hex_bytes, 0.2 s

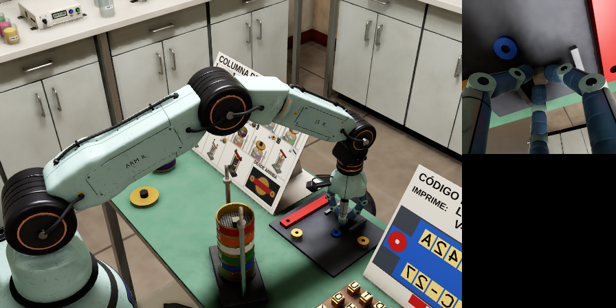R 246 892 939, 1 100 0, 31 0 95, 15, tips 0 -16 147, 13 7 147, -14 8 147. Base. Camera 922, -2 59 81, 100 4 0

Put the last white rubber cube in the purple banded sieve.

8008017E3800800800FFE8008008008008008007EF7FE802800800800
